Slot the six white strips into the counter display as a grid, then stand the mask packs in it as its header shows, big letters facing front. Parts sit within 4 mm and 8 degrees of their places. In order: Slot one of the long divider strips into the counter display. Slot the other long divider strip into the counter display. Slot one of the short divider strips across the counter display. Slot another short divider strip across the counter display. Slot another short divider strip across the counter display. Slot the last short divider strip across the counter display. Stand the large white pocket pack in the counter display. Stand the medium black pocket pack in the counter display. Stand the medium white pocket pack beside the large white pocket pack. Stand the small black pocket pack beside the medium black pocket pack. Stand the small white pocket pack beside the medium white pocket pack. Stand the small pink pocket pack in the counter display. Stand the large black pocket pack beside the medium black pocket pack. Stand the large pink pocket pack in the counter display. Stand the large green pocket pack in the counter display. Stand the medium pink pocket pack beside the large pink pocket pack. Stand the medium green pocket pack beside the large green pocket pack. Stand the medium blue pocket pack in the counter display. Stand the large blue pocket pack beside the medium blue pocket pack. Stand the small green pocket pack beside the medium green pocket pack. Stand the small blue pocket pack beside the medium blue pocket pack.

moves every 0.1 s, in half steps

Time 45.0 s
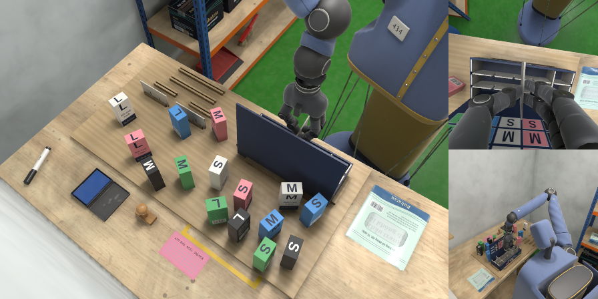C559 R545712386504600499584496445000t500489676i515509678m485509678e488589479

R537518446499516498500
R520516470497508500500
R507510487497504500500
hold
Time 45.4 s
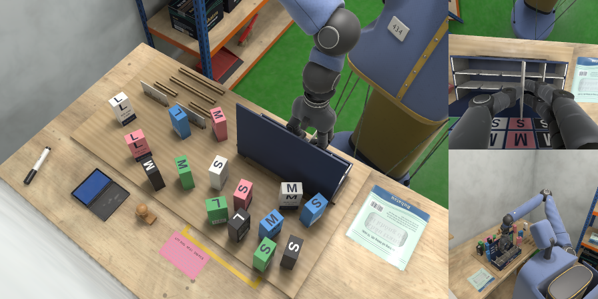C559 R548715380504600498580496440000t500489676i515509678m485509678e489591469

R504498499
hold
hold
hold
R503500500
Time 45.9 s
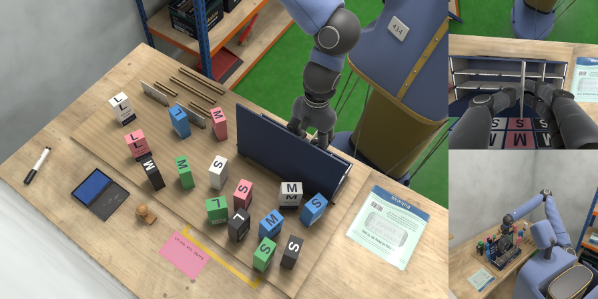C559 R548715380504600498580495440000t500489676i515509678m485509678e489592468

hold
hold
hold
R500506497498500497500
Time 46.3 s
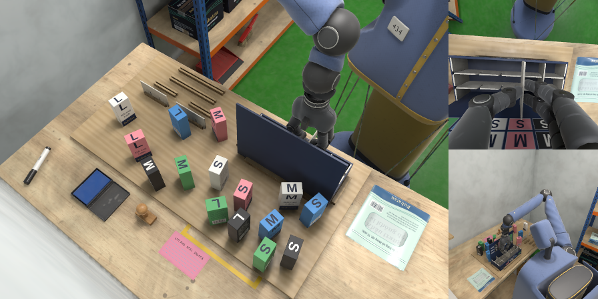C559 R548715380504600497580495440000t500489676i515509678m485509678e489592468

R496516495496500495500
R498522497498500497500
R500524497
R503530498
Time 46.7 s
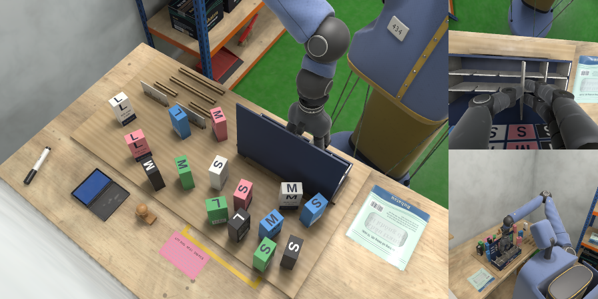C559 R547721379507600496580492441000t500489676i515509678m485509678e486597469

R504536499e490522490
R503536500e491520492
R503530500
R503518500
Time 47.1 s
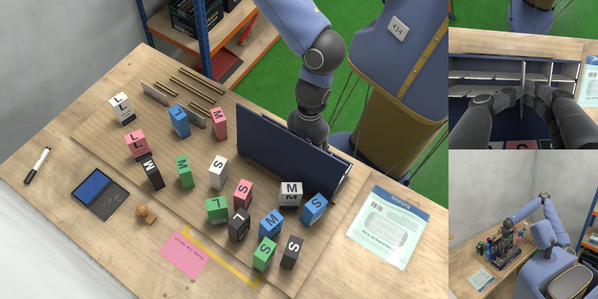C559 R547728379507600496580492441000t500489676i515508678m485509678e484601466

hold
R503498500
hold
Rt500510496i500492497m500492497
Rt500503499i500497499m500497499
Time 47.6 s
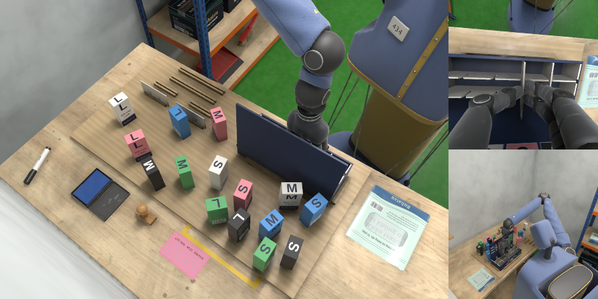C559 R547728379507600496580492441000t500489676i515509678m485509678e484601466

Rt500499500i500501500m500501500
Rt500498500i500502500m500502500
Rt500497500i500503500m500503500
Rt500496500i500504500m500504500
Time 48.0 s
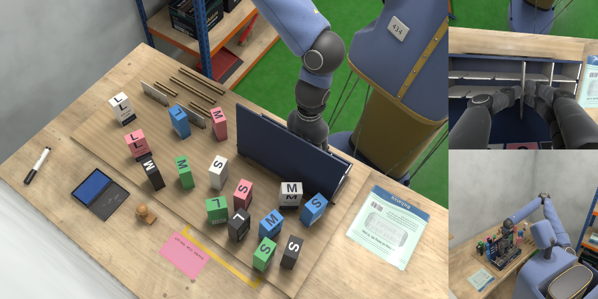C559 R547728379507600496580492441003t500486676i515511678m485511678e484601466

Rt500495500i500506500m500505500
Rt500497500
Rt500499500i500503500m500503500
hold
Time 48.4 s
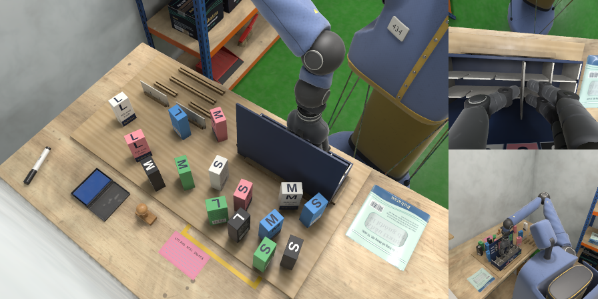C559 R547728379507600496580492441012t500482676i515516678m485516678e484601466

hold
R503496500
R503494500
R504488499
R504484499501500502500
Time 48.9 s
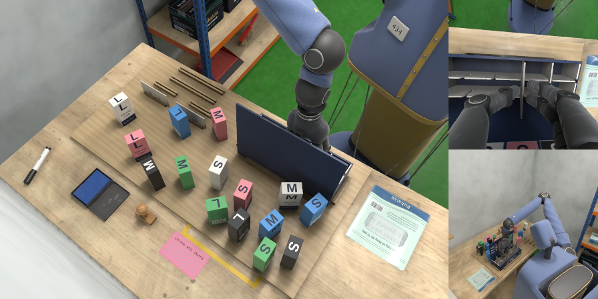C559 R548727379507600496580492441012t500482676i515516678m485516678e484600466

R501478502505500509500
R498474504508500514500
R495482506
R487494510502500503500
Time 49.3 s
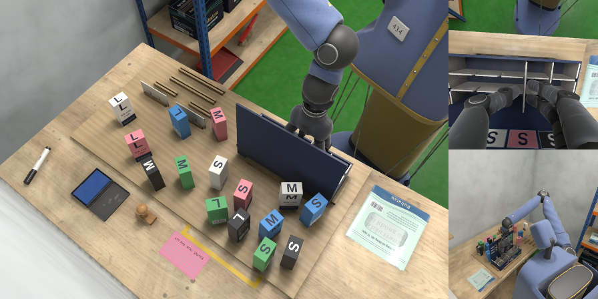C559 R546723380500600499580500440012t500482676i515516678m485516678e488595464

R490506510
R498514504
R502518499e498508491
R503520498
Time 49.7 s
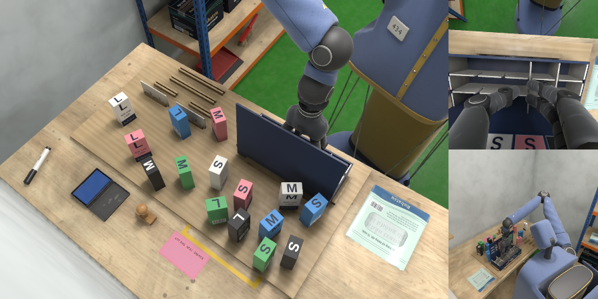C559 R544726382500600500580500440011t500482676i515516678m485516678e488596464

R504518499
R503520500
R503520500i500501500
R503520500m500501500
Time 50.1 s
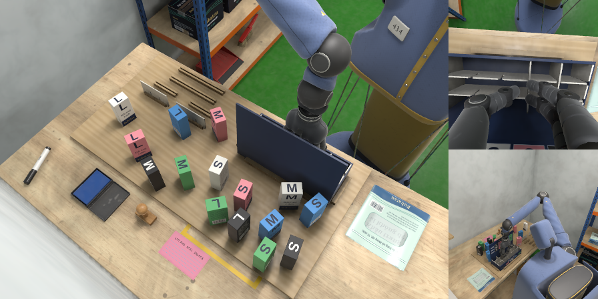C559 R545729381500600499580499440010t500482676i515515677m485515677e487598463

R501520502m500503501
Ri500503502m500504502
Ri500504503m500505503
R500514503i500505504
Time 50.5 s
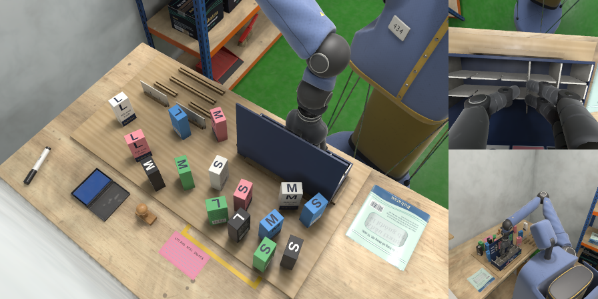C559 R545729381501600499580499441010t500482676i515514676m485514676e486599463

R500504503m500506504
R501492502i500505504
R504470502m500505503
R507452499e512468516
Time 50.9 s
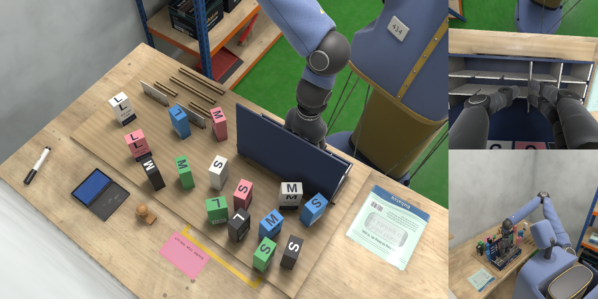C559 R544727382500600500580500440015t500482676i515519680m485519680e487597464

R507462499i500498499m500498499
Rm500497498
R502498499
hold
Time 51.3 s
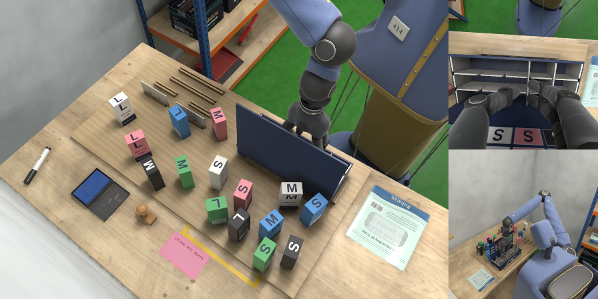C559 R545722382500600500580500440013t500482676i515518679m485517678e489594465

Ri500499499
hold
R498488507501496502500t500498500i500501499m500501500
R488472517501492502500
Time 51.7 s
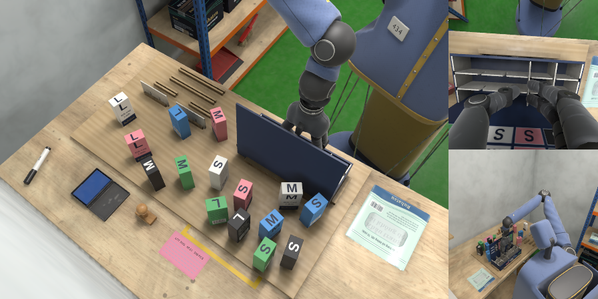C559 R544721382499600500581501441013t500482676i515517678m485517678e489593466

R467460536501482502500
R440456557502472503500e491478590
R421460571504462505500e492478605
R412466573502454506500e493486609
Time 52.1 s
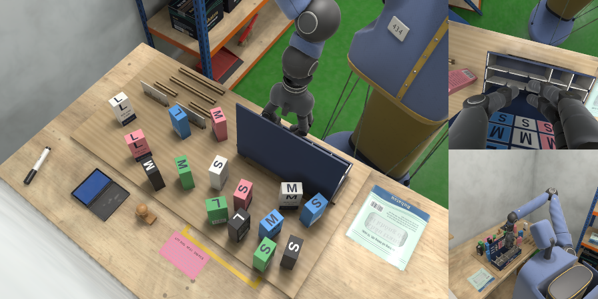C559 R531713394497600501591503459015t500480677i515518678m485518678e488588484

R405474571503450508500e494494606
R401480569505446509500e493502602
R399486566503442510500e493510602
R395492564500440510500e495516605
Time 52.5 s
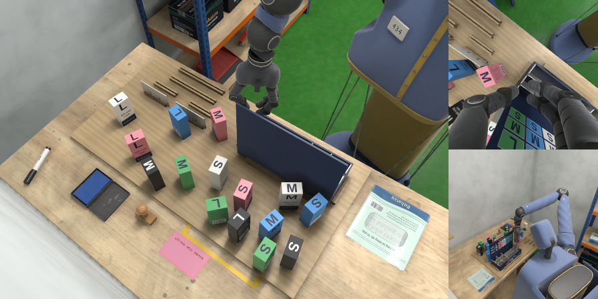C559 R509708409492600500600508500016t500480677i515518678m485518678e486588509

R394498562500438510500e495526605
R391504559499438511500e494536603
R389510553499442511500e493544599
R387514550497444510500e494552593
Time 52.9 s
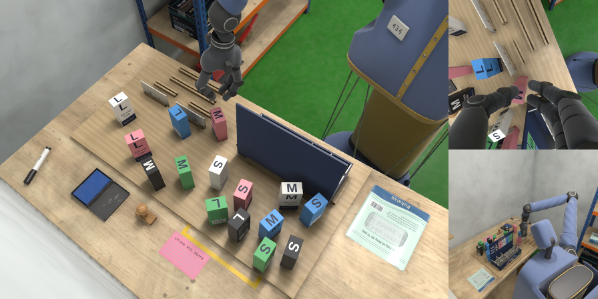C559 R484709422488599493589514544016t500480677i515518678m485518678e485595532

R389524546496448508500e493558586
R389532540496454508500e494558573
R408542531496460508500e487568555
R436550519498470507500e479578539
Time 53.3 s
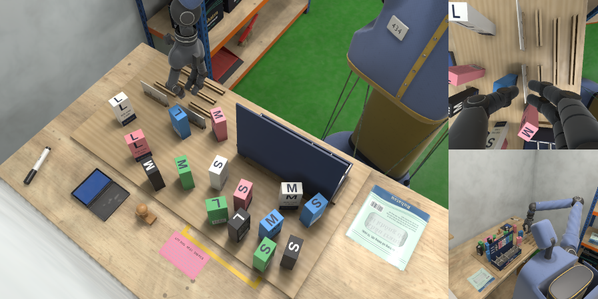C559 R460717430488598486566518572016t500480677i515518678m485518678e483608548

R465550510498482504500
R487540503498490504500
R502522499498494504500
hold
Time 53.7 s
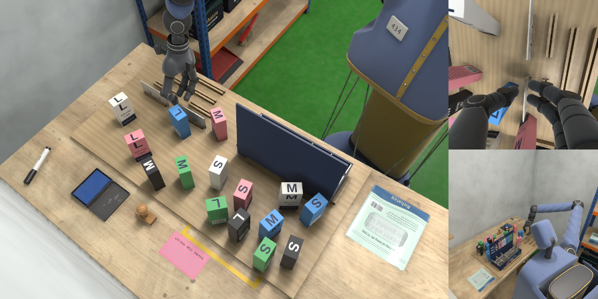C559 R455726432488598483558521579016t500480677i515518678m485518678e481616550

R503498500
R502498499
hold
hold
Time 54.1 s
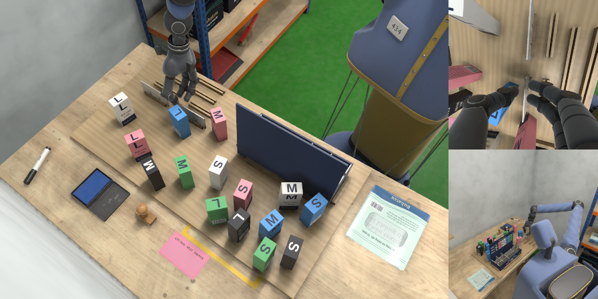C559 R455726432487598483558521579016t500480677i515518678m485518678e481617551

R503516500e490528500
R503534500t500504500i500497500m500496500e484546502
R503536500t500505500i500496500m500495500e487540500
R502526499t500505500m500495500e492524496
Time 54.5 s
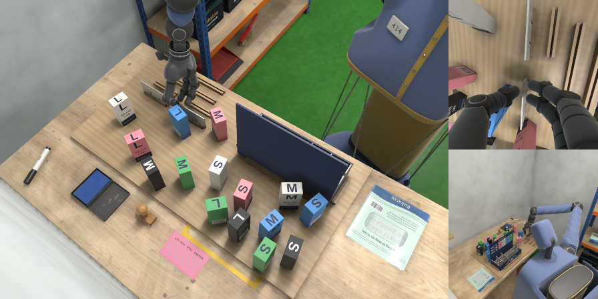C559 R455732432488598483558521579011t500483677i515516678m485515678e479623550

R504512499t500505500i500496500m500495500e496514498
R504500499t500505500i500496500m500495500
R504496499500500500500t500505500i500496500m500495500
Rt500499500i500496500m500499500
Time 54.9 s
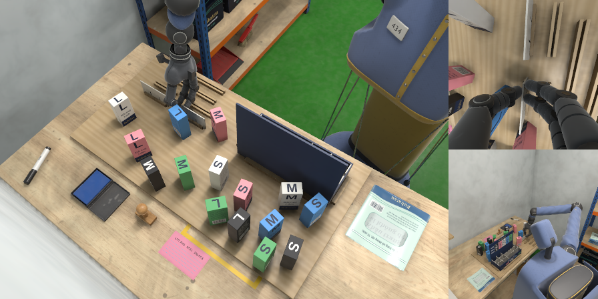C559 R455734432488598483558521579002t500488677i515512678m485511679e478624550

Rt500499499i500495500
Rt500505498i500498499m500496498
R503492500t500511496i500497498m500492497
R503472500t500516494i500494497m500489496
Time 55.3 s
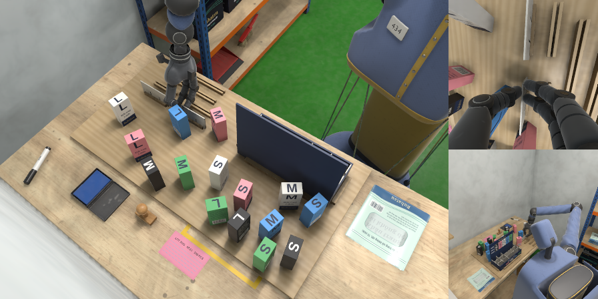C559 R455734432488598483558521579000t500488676i515511678m485511678e478623550

R504446499i500491496m500488495
R506414498500508500500
R509392498501518502500i500490496e516456498
R531388501503528500500m500488495e519448498
